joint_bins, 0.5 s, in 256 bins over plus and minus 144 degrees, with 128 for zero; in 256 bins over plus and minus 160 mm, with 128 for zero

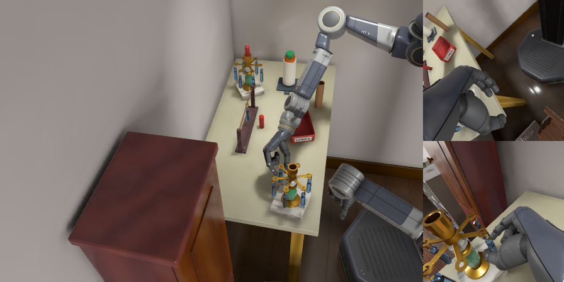R joints 31 91 -131 80 55 12 102, 564 -17 123, -13 75 -65, 99 16 0, 9, tips 15 30 124, 15 64 125, 7 43 74, -10 40 66, -22 39 59. L joints 52 70 -84 98 93 -89 -67, 404 169 142, 8 19 -98, 37 91 21, 40, tips 15 -19 124, 23 -74 125, 6 -74 125, -10 -40 66, -21 -39 60. Torso joints 585. Base. Camera 724 829 1215, 5 -68 -73, -99 5 -11

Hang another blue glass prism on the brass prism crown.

128 128 128 128 128 128 128 6 128 133 128 128 125 128 128 128 128 128 128 128 128 128 128 128 128 128 128 128 128 128 108 128 128 128 128 128 128 128 128 128 128 128 128 128 128 128 128 128 128 128
